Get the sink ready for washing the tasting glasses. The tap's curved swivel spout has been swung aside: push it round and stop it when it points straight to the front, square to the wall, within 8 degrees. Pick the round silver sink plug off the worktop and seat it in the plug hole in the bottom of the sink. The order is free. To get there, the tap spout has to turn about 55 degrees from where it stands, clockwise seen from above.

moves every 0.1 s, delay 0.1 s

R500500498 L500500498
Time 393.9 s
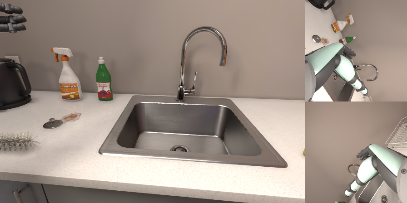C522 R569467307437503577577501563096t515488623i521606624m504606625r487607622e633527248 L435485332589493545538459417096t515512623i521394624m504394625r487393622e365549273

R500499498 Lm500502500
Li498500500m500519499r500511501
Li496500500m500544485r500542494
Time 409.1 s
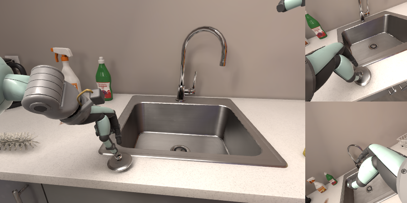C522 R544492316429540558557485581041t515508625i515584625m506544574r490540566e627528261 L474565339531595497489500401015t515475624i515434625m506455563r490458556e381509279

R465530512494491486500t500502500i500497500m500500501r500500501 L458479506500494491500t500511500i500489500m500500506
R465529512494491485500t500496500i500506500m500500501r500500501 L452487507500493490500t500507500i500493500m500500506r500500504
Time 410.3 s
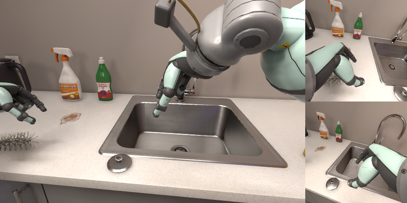C522 R499536332459590515507487599037t515511624i515582625m506544574r490540566e593526293 L420549350565575513520499402036t515489624i515418626m506457574r490460566e356544249

R466530511495491486500 L500499499
R467529511495492487500
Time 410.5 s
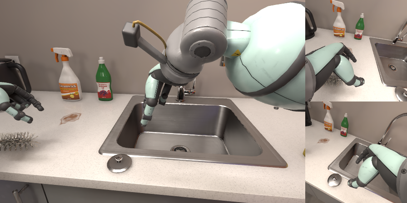C522 R492543335469595507499492600037t515511624i515582625m506544574r490540566e585526296 L419549350566574513520499402036t515489624i515418625m506457574r490460566e356544248

R472524509496493489500
R479518505497495492500
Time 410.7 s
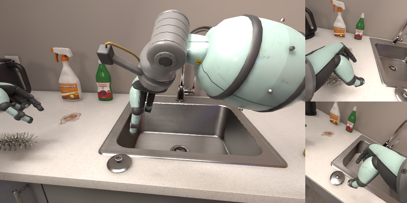C522 R485549337479598502492496600037t515511624i515582625m506544574r490540566e576526299 L419549350566574513521499402036t515489624i515418625m506457574r490460566e356544248

R489509502499497496500
hold
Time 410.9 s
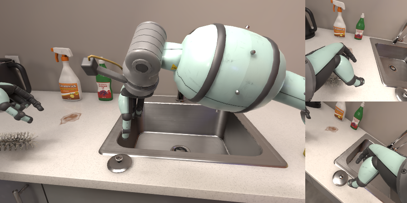C522 R480554339485599498487500599037t515511624i515582625m506544574r490540566e570526301 L419549350566574513521499402036t515489624i515418625m506457574r490460566e356544248

hold
hold
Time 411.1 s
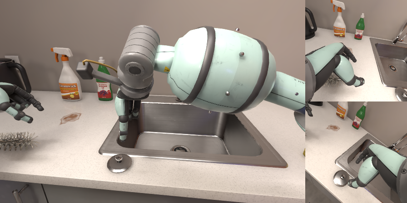C522 R479555339486599498486500599037t515511624i515582625m506544574r490540566e569527301 L419549350566574513521499402036t515489624i515418625m506457574r490460566e356544248

hold
hold
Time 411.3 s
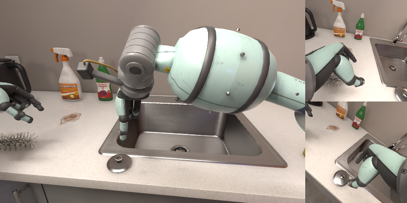C522 R479555339486599498486500599037t515511624i515582625m506544574r490540566e569527301 L419549350566574513521499402036t515489624i515418625m506457574r490460566e356544248

R500499498
R499499497
hold
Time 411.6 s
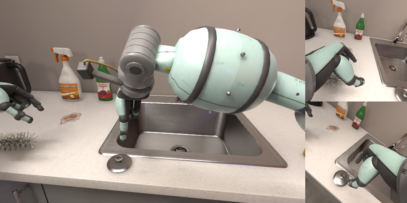C522 R479555339486599498486500599037t515511624i515582625m506544574r490540566e569527301 L419549350566574513521499402036t515489624i515418625m506457574r490460566e356544248

hold
hold
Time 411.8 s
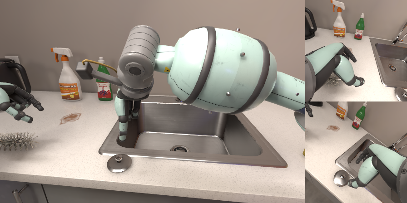C522 R479554339486599498486500599037t515511624i515582625m506544574r490540566e569527301 L419549350566574513521499402036t515489624i515418625m506457574r490460566e356544248

R498507499t500504500i500497500
R496516499t500506500i500495500
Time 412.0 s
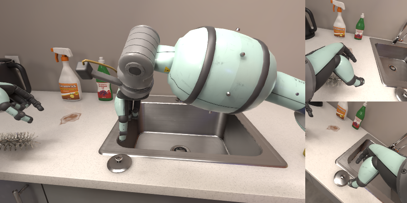C522 R479554339486599498486500599037t515511624i515582625m506544574r490540566e569527301 L419549350566574513521499402036t515489624i515418625m506457574r490460566e356544248

R494524499
R493527500t500504500i500495500
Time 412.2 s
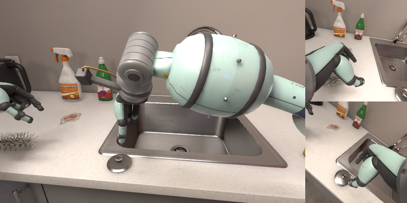C522 R478558339486599498486500599033t515514624i515580625m506544574r490540566e569528301 L419549350566574513521499402036t515489624i515418625m506457574r490460566e356544248

R494526500t500504500i500495500
R495524499
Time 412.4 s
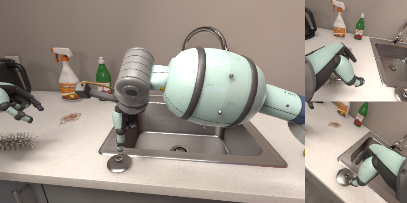C522 R477564339486599498486500599029t515517624i515577625m506544574r490540566e568531302 L419549350566574513521499402036t515489624i515418625m506457574r490460566e356544248

R496521499t500504500i500496500
R497518498t500504500i500496500
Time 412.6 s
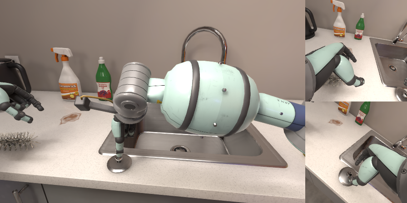C522 R476570339486599498486500599025t515519624i515574625m506543574r490540566e567534303 L419549350566574513521499402036t515489624i515418625m506457574r490460566e356544248

R498514498t500504500i500496500
R499511498t500504500i500496500
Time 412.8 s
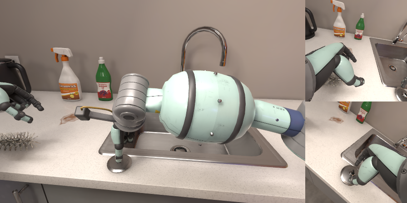C522 R475574339486599498486500599022t515521624i516572625m506543574r490540566e567536303 L419549350566574513521499402036t515489624i515418625m506457574r490460566e356544248

R500506499t500504500i500496500
R500501499t499504500i499496500
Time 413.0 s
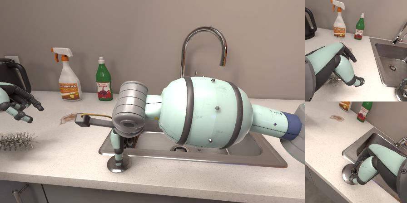C522 R475577339486599498486500599019t515523624i516570625m506543574r490540566e567538303 L419549350566574513521499402036t515489624i515418625m506457574r490460566e356544248

Rt499504500i499495500
Rt500504500i500495500
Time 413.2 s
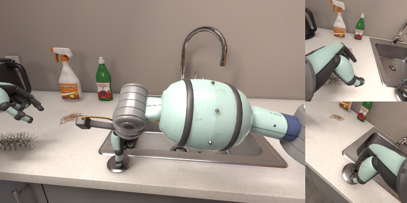C522 R475577339486599498486500599015t515525624i516567625m506543574r490540566e567538303 L419549350566574513521499402036t515489624i515418625m506457574r490460566e356544248

Rt500504500i500495500
Rt500505500i500495500
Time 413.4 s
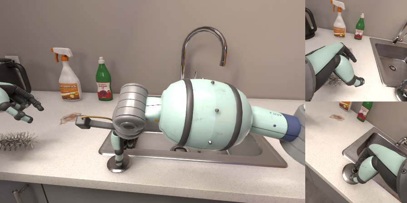C522 R475577339486599498486500599012t515527624i515565626m506543574r490540566e567538303 L419549350566574513521499402036t515489624i515418625m506457574r490460566e356544248

Rt500505500i500495500
Rt501503499i501496499
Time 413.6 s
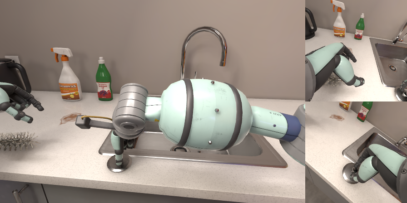C522 R475577339486599498486500599009t515529625i515563626m506543574r490540566e567538303 L419549350566574513521499402036t515489624i515418625m506457574r490460566e356544248

Rt501508497i502491496m500500498r500500498
Rt501514495i502486494m500500497r500500497
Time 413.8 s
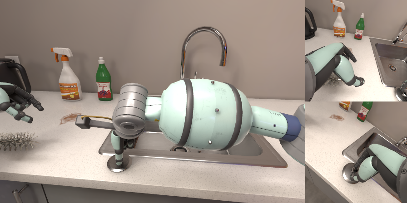C522 R475577339486599498486500599008t515530625i515562626m506543574r490540566e567538303 L419549350566574513521499402036t515489624i515418625m506457574r490460566e356544248

R500498498t501515495i502486495
R500490499m500500497r500500497
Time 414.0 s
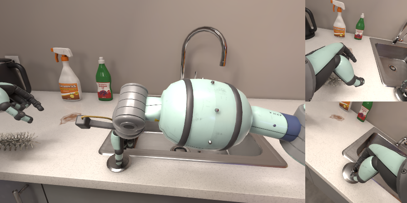C522 R475577339486599498486500599007t515530624i516560625m506544573r490540565e567538303 L419549350566574513521499402036t515489624i515418625m506457574r490460566e356544248

R501480500t502514496m500500497r500500497
R506472506500501499500m500500497
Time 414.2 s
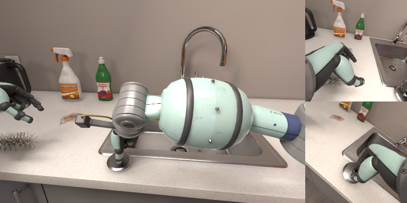C522 R475575339486599498486500599006t515531624i516560625m506544571r490540563e567537303 L419549350566574513521499402036t515489624i515418625m506457574r490460566e356544248

R512470513499502499500m500500497r500500497
R522479524500504500500
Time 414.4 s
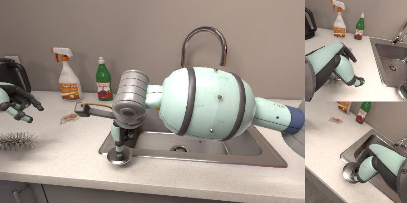C522 R476570341487599498487500599006t515531624i516560625m506544569r490540561e567534303 L419549350566574513521499402036t515489624i515418625m506457574r490460566e356544248

R529492532500507500500m500500497r500501497
R533502536500508500500
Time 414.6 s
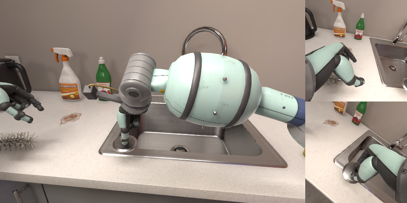C522 R480565346487599498490500599006t515531624i516560625m506544568r490540559e569532302 L419549350566574513521499402036t515489624i515418625m506457574r490460566e356544248

R533507537500507500500m500500497r500501498
R533510537500506500500
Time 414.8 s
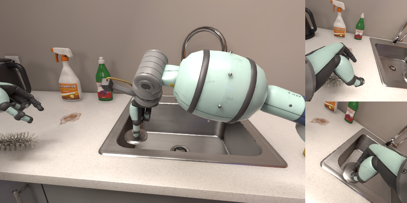C522 R487565354487599499496501600006t515531624i516560625m506544566r490541558e572532301 L419549350566574513521499402036t515489624i515418625m506457574r490460566e356544248

R532511536501504500500
R532514535501503500500m500501498r500501499
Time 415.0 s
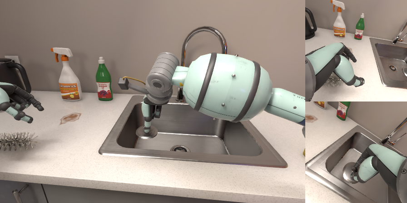C522 R495567363486599499500501600006t515531624i516560625m506544565r490541557e575534301 L419549350566574513521499402036t515489624i515418625m506457574r490460566e356544248

R532515534500503500500
R531515534500503500500
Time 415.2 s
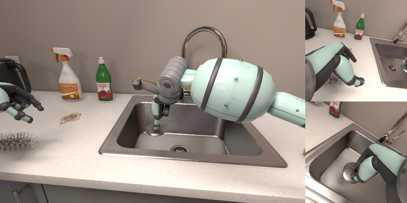C522 R502570371487599500503501600006t515531624i516560625m506544564r490542557e578536301 L419549350566574513521499402036t515489624i515418625m506457574r490460566e356544248

R531515535501503500500
R531515535501503500500
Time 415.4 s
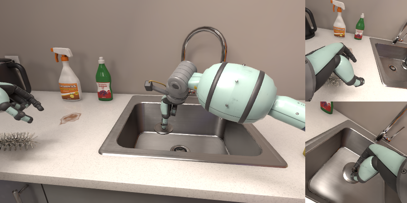C522 R509574379487599500505501600007t515531624i516560625m506545563r490542556e579538301 L419549350566574513521499402036t515489624i515418625m506457574r490460566e356544248

R531515533
R531516532500502500500
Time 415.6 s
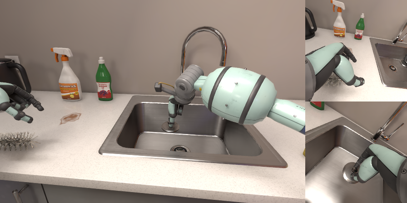C522 R516578388487599500507501600007t515531624i516560625m506545563r490542556e578541301 L419549350566574513521499402036t515489624i515418625m506457574r490460566e356544248

R529518530500503500500
R524521525
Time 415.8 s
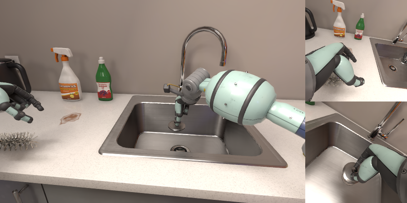C522 R523581395486599500508501600007t515531624i516560625m506545563r490542556e577543302 L419549350566574513521499402036t515489624i515418625m506457574r490460566e356544248

R519524518501501500500
R511523509
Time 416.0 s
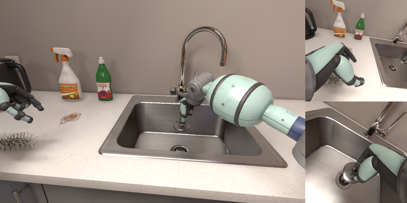C522 R528586402486599500510502599007t515531624i516560625m506545563r490542556e573545303 L419549350566574513521499402036t515489624i515418625m506457574r490460566e356544248

R505518502
R501509497
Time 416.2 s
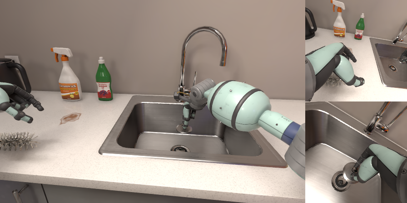C522 R531592405486599500510501599007t515531624i516560625m506545563r490542556e571548303 L419549350566574513521499402036t515489624i515418625m506457574r490460566e356544248

R500501496
hold
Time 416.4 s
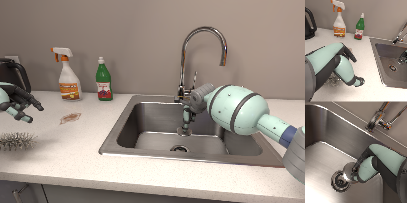C522 R532595406486599500511501599007t515531624i516560625m506545563r490542556e571549303 L419549350566574513521499402036t515489624i515418625m506457574r490460566e356544248

hold
Rt503514496i502488496r500501499
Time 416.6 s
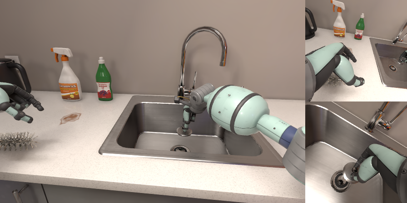C522 R532595406486599501511501599007t515531624i516560625m507545563r490542556e571549303 L419549350566574513521499402036t515489624i515418625m506457574r490460566e356544248

hold
Re485495503 Le503491508
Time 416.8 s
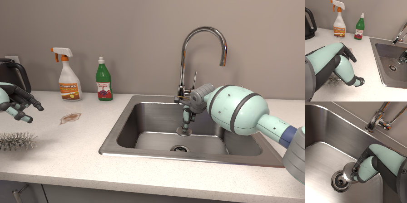C522 R532595406486599501511501599007t515531624i516560625m506545563r490543556e571549303 L419549350566574513521499402036t515489624i515418625m506457574r490460566e356544248

Re485489502 Le502492508
Re485490501
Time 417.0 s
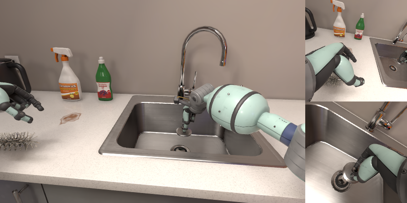C522 R531595406486599500511501599007t515531624i516560625m506545563r490543555e571547303 L419549350566574513521499402036t515489624i515418625m506457574r490460566e356544248

Re483494503
Re482495503
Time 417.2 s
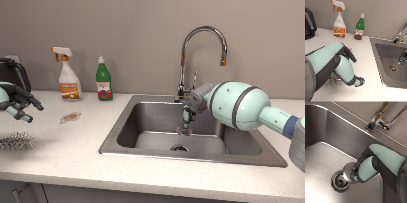C522 R532594406486599501511501599007t515531624i516560625m506545563r490543555e571543303 L419548350566574513521499402036t515489624i515418625m506457574r490460566e356544248

Re481494503
hold
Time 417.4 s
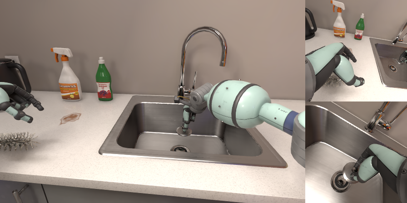C522 R532595406486599500511501599007t515531624i516560625m506545563r490543555e570540303 L419549350566574513521499402036t515489624i515418625m506457574r490460566e356544248

R499497495e482499503
Re481498503
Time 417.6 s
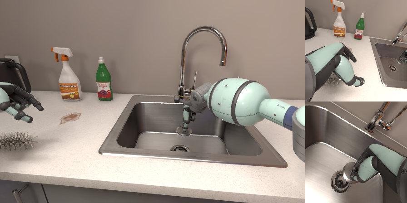C522 R532594406486599500511501599007t515531624i516560625m506545563r490543555e570537303 L419549350566574513521499402036t515489624i515418625m506457574r490460566e356544248

Re481500503
Re481504503
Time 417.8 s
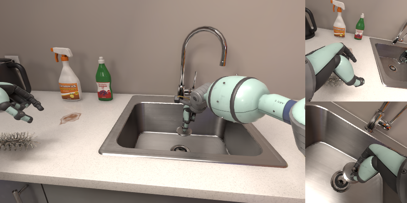C522 R532594406486599500511501599007t515531624i516560625m506545563r490543555e568534302 L419549350566574513521499402036t515489624i515418625m506457574r490460566e356544248

Re481505503
Re482507504
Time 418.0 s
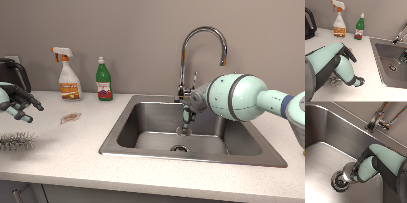C522 R532594406486599501511501599007t515531624i516560625m506545563r490543555e566531302 L419548350566574513521499402036t515489624i515418625m506457574r490460566e356544248

hold
hold
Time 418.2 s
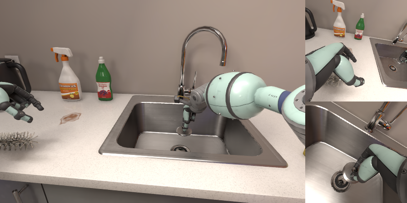C522 R532594406486599501511501599007t515531624i516560625m506545563r490543555e564529302 L419548350566574513521499402036t515489624i515418625m506457574r490460566e356544248

hold
hold
R498508495
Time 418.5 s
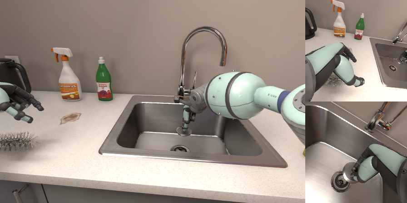C522 R532594406486599500511501599007t515531624i516560625m506545563r490543555e564529302 L419549350566574513521499402036t515489624i515418625m506457574r490460566e356544248

R496519494
R494528493e493535507
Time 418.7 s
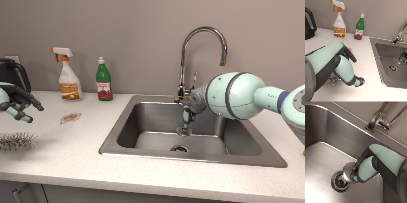C522 R531596406486599501511501599007t515531624i516560625m506545563r490543555e564529302 L419549350566574513521499402036t515489624i515418625m506457574r490460566e356544248

R494531494e494541507
R497533494e495545506
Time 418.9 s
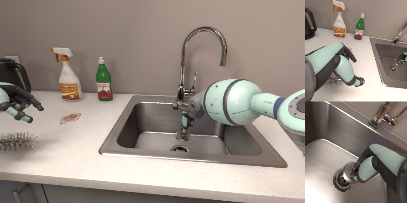C522 R530602405486599500510501599007t515531624i516560625m506545563r490543555e564533303 L419549350566574513521499402036t515489624i515418626m506457574r490460566e356544248

R499530495e493543504
R501523495
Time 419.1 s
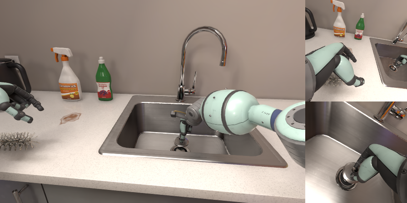C522 R529609405486599500510501599007t515531624i516560625m506545563r490543555e565539304 L419549350566574513521499402036t515489624i515418626m506457574r490460566e356544248

R500515495
R499506495
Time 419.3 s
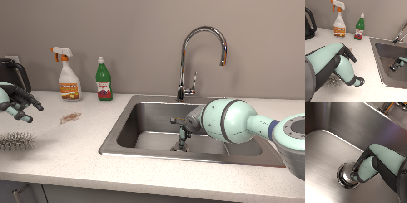C522 R529616405486599500511501599007t515531624i516560625m506545563r490543555e565544304 L419549350566574513521499402036t515489624i515418625m506457574r490460566e356544248

hold
hold
